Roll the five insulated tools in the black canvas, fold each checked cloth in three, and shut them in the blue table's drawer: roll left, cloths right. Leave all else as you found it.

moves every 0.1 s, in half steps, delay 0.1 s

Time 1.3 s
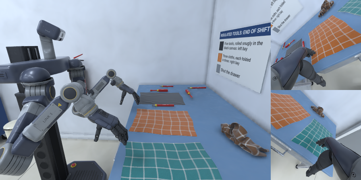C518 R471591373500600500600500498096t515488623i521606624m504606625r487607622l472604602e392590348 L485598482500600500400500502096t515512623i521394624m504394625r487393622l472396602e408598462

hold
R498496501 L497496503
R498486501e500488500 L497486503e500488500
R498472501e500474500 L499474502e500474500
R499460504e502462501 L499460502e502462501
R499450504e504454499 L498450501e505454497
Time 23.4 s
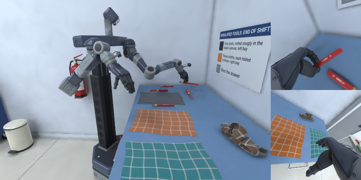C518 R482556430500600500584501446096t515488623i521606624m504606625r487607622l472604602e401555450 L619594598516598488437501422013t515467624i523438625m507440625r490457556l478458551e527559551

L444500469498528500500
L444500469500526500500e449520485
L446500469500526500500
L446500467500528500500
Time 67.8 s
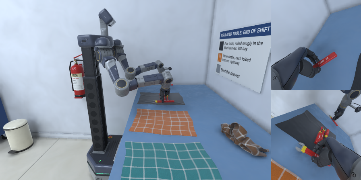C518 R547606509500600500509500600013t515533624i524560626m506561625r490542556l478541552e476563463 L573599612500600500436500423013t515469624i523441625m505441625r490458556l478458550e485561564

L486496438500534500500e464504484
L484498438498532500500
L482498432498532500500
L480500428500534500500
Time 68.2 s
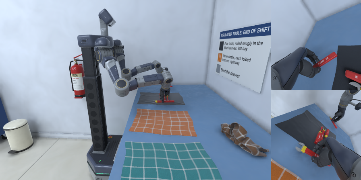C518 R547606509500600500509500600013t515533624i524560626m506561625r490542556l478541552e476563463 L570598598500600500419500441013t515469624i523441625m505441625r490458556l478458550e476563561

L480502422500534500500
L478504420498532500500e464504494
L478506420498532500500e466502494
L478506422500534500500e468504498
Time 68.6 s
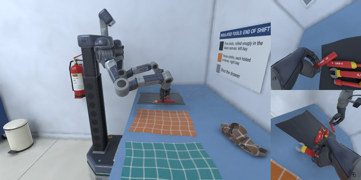C518 R547606509500600500509500600013t515533624i524560626m506561625r490542556l478541552e476563463 L566599580500600500407500464013t515469624i523441625m505441625r490458556l478458550e466565560

L480508426500534500500
L482508430498532500500
L482510440498532500500
L484510452500532500500
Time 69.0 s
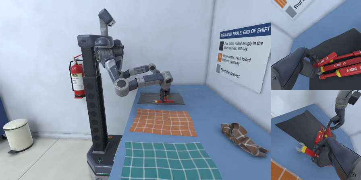C518 R547606509500600500509500600013t515533624i524560626m506561625r490542556l478541552e476563463 L562601564500600500401500488013t515469624i523441625m505441625r490458556l478458550e460567560

L488512464500528500500
L492512476498522500500
L494514486498514500500
L496516492500508500500e498502500
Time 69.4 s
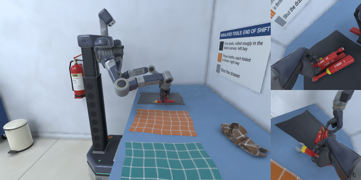C518 R547606509500600500509500600013t515533624i524560626m506561625r490542556l478541552e476563463 L559604556500600500400500508013t515469624i523441625m505441625r490458556l478458550e458569562

L496512496500504500500
L496506500
L498502502
Rt505530487i497482493r500501500l500501499 L498500502
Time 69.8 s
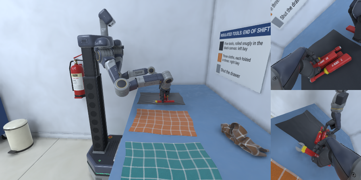C518 R547606509500600500509500600013t515533624i524560626m506561625r490542556l478541552e476563463 L559607555500600500401500510013t515469624i523441625m505441625r490458556l478458550e457570563

hold
hold
L498502502
L498506502
Lt502470488i497516494r500499500
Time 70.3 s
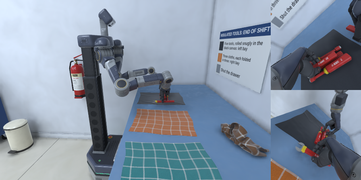C518 R547606509500600500509500600013t515533624i524560626m506561625r490543556l478542551e476563463 L559608555500600500401500510013t515469624i523441625m505441625r490458556l478458550e457570563

L498500502
hold
hold
Lt501484495i499508497m500507497
Lt501500500i501500500m500501500
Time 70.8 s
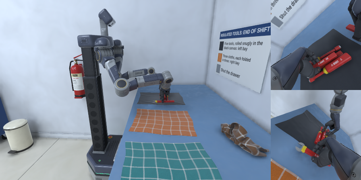C518 R547606509500600500509500600013t515533624i524560626m506561625r490543556l478542551e476563463 L559608555500600500401500510013t514469624i523441625m505441625r490457556l478458550e457570563

Lt500501500i500498500m500499500
Lt500502500i500497500m500497500
Lt500503500i499497500m500496500
Lt500504500i500494500m500494500r500501502l500501501
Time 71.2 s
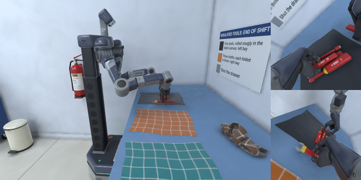C518 R547606509500600500509500600013t515533624i524560626m506561625r490543556l478542551e476563463 L559608555500600500401500510018t515472624i523438626m505439626r490457556l478458550e457570563

Lt500502500r500500504l501502505
Li501497500m501497500r500501504l500501504
Ll501502504
Lm501499500r500503504l500501504
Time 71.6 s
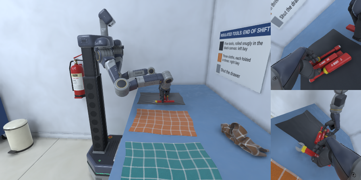C518 R547606509500600500509500600013t515533624i524560626m506561625r490543556l478542551e476563463 L559608555500600500401500510026t515474624i523433626m506433626r490458560l478460554e457570563

Lr500502504l501501504
Lm500499500l500500503
Lr500500502
Lm500499500r500500502
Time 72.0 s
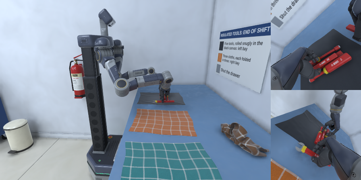C518 R547606509500600500509500600013t515533624i524560626m506561625r490543556l478542551e476563463 L559608555500600500401500510027t515474624i523433626m506433625r490460565l478461559e457570563

hold
L498496502m500498500
L498488502
L500478504t500501500i500498500
L502468506
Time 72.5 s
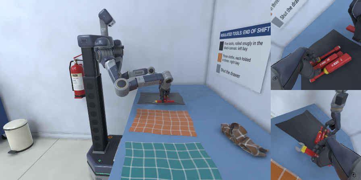C518 R547606509500600500509500600013t515533624i524560626m506561625r490543556l478542551e476563463 L559606555500600500401500510028t515474624i523433626m506431625r490460566l478461559e457570563

L504462510t500503500i500497500m500498500
L506460514
L512460520t501503500i500497500m500497500
L516462530
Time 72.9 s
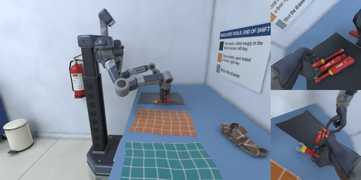C518 R547606509500600500509500600013t515533624i524560626m506561625r490543556l478542551e476563463 L561598557500600500401500510033t514477624i523429626m506429625r490460566l478461559e459568561

L520466534t500503500i500497500m500497500
L520474534e534480492
L518482530t500502500
L512488524
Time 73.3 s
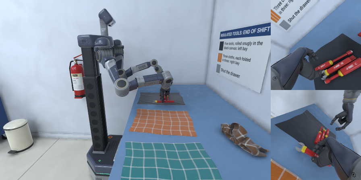C518 R548606509500600500509500600013t515533624i524560626m506561625r490543556l478542551e476563463 L565592564500600500401500510039t515480624i524426626m506426625r490460566l478461559e466564559

L506492516
hold
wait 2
L500498502
L504494502498500498500
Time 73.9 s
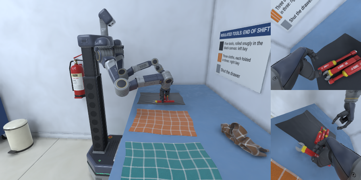C518 R547606509500600500509500600013t515533624i524560626m506561625r490543556l478542551e476563463 L567591566500600500401500510040t515480624i524426626m507426625r490460566l478461559e469563559

L512486500496500496500e514500504
L522474498494500492500e522504508
L532466500494500490500e528504512
L540456500492502486500e534504516
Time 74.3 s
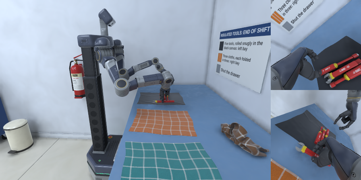C518 R547606509500600500509500600013t515533624i524560626m506561625r490543556l478542551e476563463 L570588566503600498401503510040t515480624i524426626m506426625r490460566l478461559e471563560

Rt506530487i497482492 L546448500490502484500e540504522
L548442502490502482500e546506526
L550438502490504482500e550508532
L552436504490504482500e554508538
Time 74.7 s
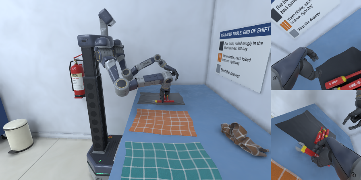C518 R547606509500600500509500600013t516533624i525560626m506561625r490543556l478542551e476563463 L581577565514599491402515511040t515480624i524426626m506426625r490460566l478461559e480564564

L550436506490506482500e554508546
L546440508490508482500e552508552
L540446508492508484500e550510558
L536456510496508486500e550510566
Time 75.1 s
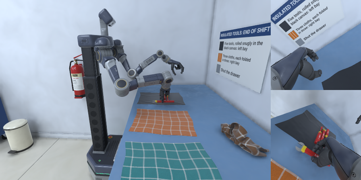C518 R548606509500600500509500600013t516533624i525560625m506561625r490543556l478542551e476563463 L593563565526595484405529514040t515480624i524426626m506426625r490460566l478461559e492566573

L532470514498510490500e546510570
L526484516498510494500e542508574
L520498520498510498500e536506578
L514512524500508504500e530504582
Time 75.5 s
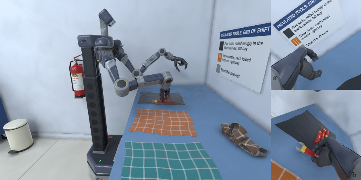C518 R547606509500600500509500600013t516533624i525560625m506561625r490543556l478542551e476563463 L601556567532593480409535520040t515480624i524426626m506426625r490460566l478461559e502568588

L510526528502508508500e524504582
L504540532502508510500e518504580
L500550538500506514500e510504578
L494556542500502516500e504502574
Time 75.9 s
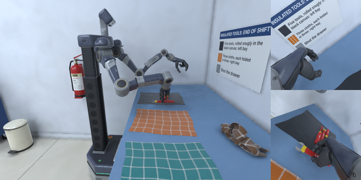C518 R547606509500600500509500600013t516533624i525560625m506561625r490543556l478542551e475563463 L603562573526595480408530526040t515480624i524426626m506426625r490460566l478461559e507569606

L490560544500502518500e500502570
L486564544500500520500e498500566
L484562544500498520500e494498558
L482558542500498518500e492498550
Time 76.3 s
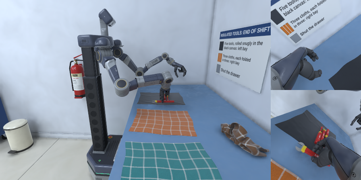C518 R547606509500600500509500600013t516533624i525560625m506561625r490543556l478542551e476563463 L601576582512597480405517527040t515480624i524426626m506426625r490460566l478461559e507570622

L480552538500498516500e492498544
L480544534500498514500e492498536
L484536528498498512500e494498528
L486528522498498510500e496498520
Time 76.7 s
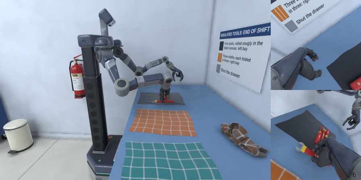C518 R547606509500600500509500600013t516533624i525560625m506561625r490543556l478542551e475563463 L597588590500598481404505526040t515480624i524426626m506426625r490460566l478461559e505570632

L490516514500498506500e498498514
L494506506
hold
hold
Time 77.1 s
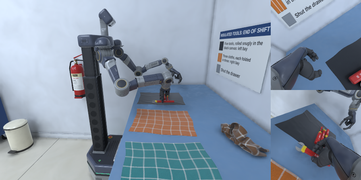C518 R547606509500600500509500600013t516533624i525560625m506561625r490543556l478542551e476563463 L595592594495598480403500524040t515480624i524426626m506426625r490460566l478461559e503570635

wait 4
R500496504500504498500
R500492510500510498500
R502488518500516500500
R504486524500520500500i495481492e500500500 L496498500
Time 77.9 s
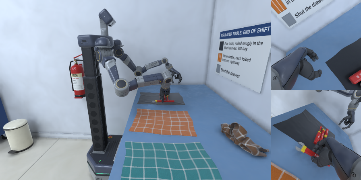C518 R548605510500600500513500599013t516533624i525560625m506561625r490543556l478542551e475564463 L595592593495598480403500525040t515480624i524426626m506426625r490460566l478461559e504570635

R504484530500526500500e498502500
R506482532500530500500
R506482534500532500500
R506482536500532498500
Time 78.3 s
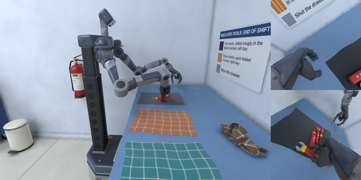C518 R549602516500600500531500595013t516533624i524560626m506561625r490543556l478542551e474565463 L595592593495598480403500525040t515480624i524426626m506426625r490460566l478461559e503570635

R506486534500532498500
R506488534500530500500
R506490534500530500500t504530487
R506494534500532498500
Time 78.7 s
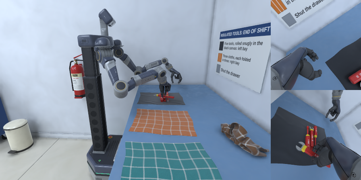C518 R551599523500600500553500585013t516533624i524560626m506560625r490543556l478542551e474567465 L595592593495598480403500525040t515480624i524426626m506426625r490460566l478461559e503570635

R504496534500532500500e506506512
R506498534502532500500e510504514 L498498500
R506498536500532498500
R506500538500532498500
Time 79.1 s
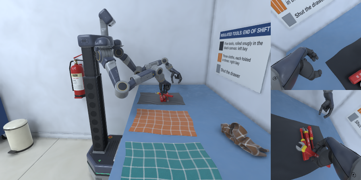C518 R553599530500600500572500569013t516533624i524560626m506560625r490543556l478542551e475569468 L595592593495598480403500525040t515480624i524426626m506426625r490460566l478461559e503570635

R506500536500532500500
R506500536500532500500
R506500536500532500500t503530487
R506502536500532500500
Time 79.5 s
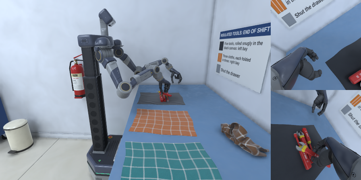C518 R555599538500600500587500550013t516533624i524560626m506560625r490543556l478542551e478571474 L595592593495598480403500525040t515480624i524426626m506426625r490460566l478461559e503570635

R506502534500532500500
R506502532500532500500e526500530
R504502532500532498500e528498530
R504502530500532498500
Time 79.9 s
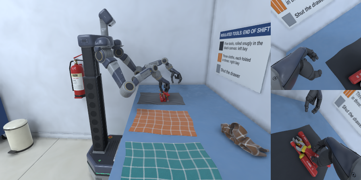C518 R557600546500600500596500527013t516533624i524560626m506561625r490543556l478542551e483572481 L595592593495598480403500525040t515480624i524426626m506426625r490460566l478461559e503570635

R504504526500532500500
R504506522500530500500
R502508518500524500500
R500510516500518500500
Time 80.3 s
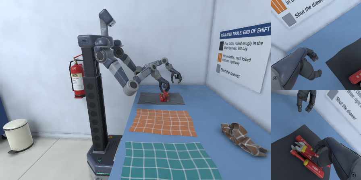C518 R558601552500600500600500503013t516533624i524560626m506561625r490543556l478542551e488572489 L595592594495598480403500525040t515480624i524426626m506426625r490460566l478461559e504570635

R500514512500512500500
R500516508500508500500
R498512504500506500500
R498506502
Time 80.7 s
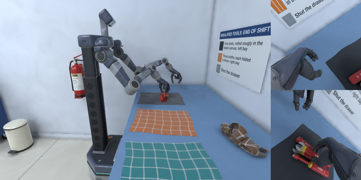C518 R559604555500600500600500493013t516533624i524560626m506561625r490543556l478542551e490573493 L595592594495598480403500525040t515480624i524426626m506426625r490460566l478461559e504570635

R498504500500502500500
hold
hold
hold
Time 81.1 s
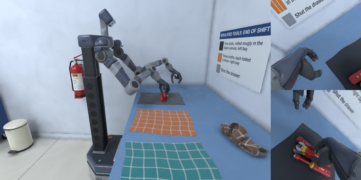C518 R559606555500600500600500491013t516533624i524560626m506561625r490543556l478542551e490573494 L595592594495598480403500525040t515480624i524426626m506426625r490460566l478461559e504570635

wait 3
R498498498
Rt502530487m500487494
hold
hold
R498500498
R498502498t504530488i497482493
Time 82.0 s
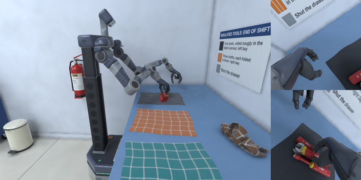C518 R559606555500600500600500491013t514533624i524560625m508561625r490543556l478542551e490573493 L595592594495598480403500525040t515480624i524426626m506426625r490460566l478461559e504570635

R498506498
R500506500
hold
Rt506531487i496484493
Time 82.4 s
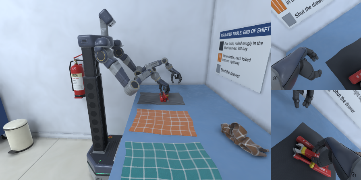C518 R559607555500600500600500491013t514532624i524559625m508561625r490543556l478542551e489573493 L595592594495598480403500525040t515480624i524426626m506426625r490460566l478461559e504570635

hold
hold
Rt503516495i499491497m499493497
Rt499500500i501500500m500501500
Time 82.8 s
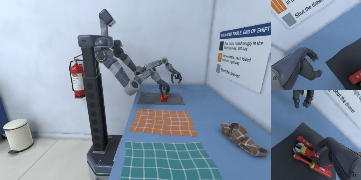C518 R559607555500600500600500491013t514532625i522560625m508561625r490543556l478542551e489573493 L595592594495598480403500525040t515480624i524426626m506426625r490460566l478461559e504570635

Rt499499500i501501500m500502500
Rt499498500i500502500m500503500
Rt500497500i500503500m500503500
Rt501495500i500506500m500505500r500499502l500499501
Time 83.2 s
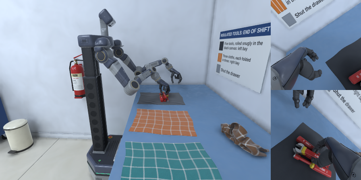C518 R559607555500600500600500491018t514529625i523562626m507563625r490543556l478542551e489573493 L595592594495598480403500525040t515480624i524426626m506426625r490460566l478461559e504570635

Rt501497500m500503500r500499504l501497503
Rm499502500l500499504
Rm499500500r500499506l501499503
Rl500501504
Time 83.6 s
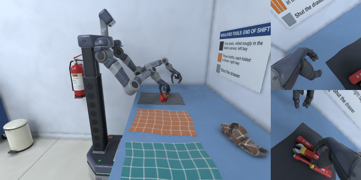C518 R559607555500600500600500491027t514526625i523567626m507567625r490542560l478540554e489573493 L595592594495598480403500525040t515480624i524426626m506426625r490460566l478461559e504570635

Rt501501499r500499505
Rr500500502l500500502
Rr500500502
Rr500500501l501499501
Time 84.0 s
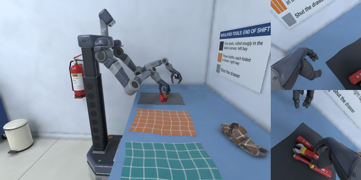C518 R559607555500600500600500491026t515527624i524567626m507567625r490540566l478540558e489573493 L595592594495598480403500525040t515480624i524426626m506426625r490460566l478461559e504570635

hold
R498496498t500499500m500501500
R498488498l500500501
R498478498t500498500i500501499m500502500
R500470498m500501500
R504468494502498500500t500497500i500503500m500502500e514484492
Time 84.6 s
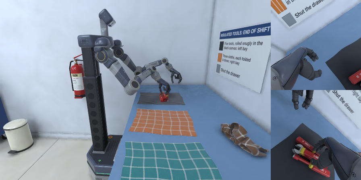C518 R559605555500600500600500491028t515525624i523568625m507568625r490540566l478540559e490573493 L595592594495598480403500525040t515480624i524426626m506426625r490460566l478461559e504570635

R508466488504498498500
R514470480508496498500t500497500i500504500m500503500
R522472472510496500500
R528478468508496500500t500497500i500503500m500503500
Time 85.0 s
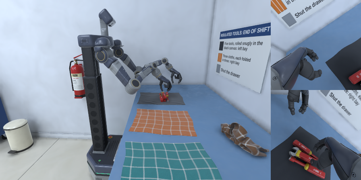C518 R561598553501600503600500493033t515523624i524571625m507571625r490540566l478540559e491571491 L595592594495598480403500525040t515480624i524426626m506426625r490460566l478461559e504570635

R528486468508496500500
R524490472m500502500
R518494478504498498500i500501500
R510498486504498498500
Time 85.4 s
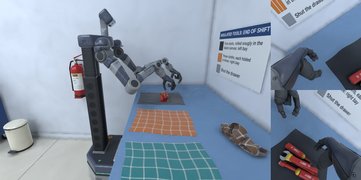C518 R568595546500600509600500495039t515520624i524574625m507574625r490540566l478540559e491569487 L595592593495598480403500525040t515480624i524426626m506426625r490460566l478461559e504570635

hold
R498498498
hold
hold
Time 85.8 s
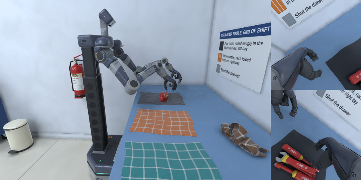C518 R569594545501599511600500496040t515520624i524574625m507574625r490540566l478540559e490569486 L595592593495598480403500525040t515480624i524426626m506426625r490460566l478461559e503570635

Rt500499501i500502501
Rt500492502i500509502m499505501r500500503l501499501
Rt500481502i499516502m499515502r499501525l502497513
Rt501476500i498524499m498525501r497527550l499509538
Rt501478497i498521497m498524499r497556548l493541546
Rm499516498r499555526l492564526
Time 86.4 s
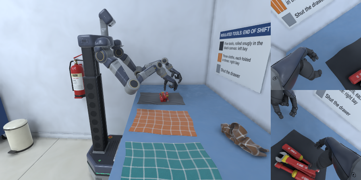C518 R569594545501599511600500496076t515501626i523593627m505590627r489544597l480537578e490569486 L595592593495598480403500525040t515480624i524426626m506426625r490460566l478461559e504570635

Rr500537505l493551503
Rr500517498l500521495
Rr500509498l501508496
Rt500499500 Lt500501500i500498500
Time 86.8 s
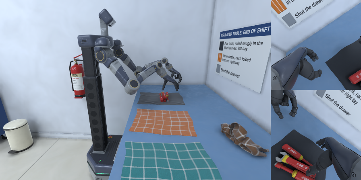C518 R569594545501599511600500496096t515489623i521605624m504606625r487603623l471600605e490569486 L595592593495598480403500525040t515480624i524426626m506426625r490460566l478461559e504570635

Lt500508501i500490501m500495501r500501505l501500501
Lt500519501i499481501m499484501r499498527l501502514
Lt500525500i498474499m498475501r496472550l499490538
Lt500522498i498482498m498475499r497445548l494458546
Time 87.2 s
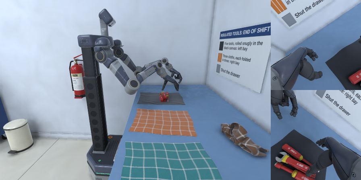C518 R569594545501599510600500496096t515488623i521605624m504606625r488607621l472604602e490569486 L595592593495598480403500525058t515489625i523415627m506419626r490462576l479462564e504570635

Lt500513497i498489497r499439524l493438526
Ll494449502
Lr501483497l499478494
Ll500491496
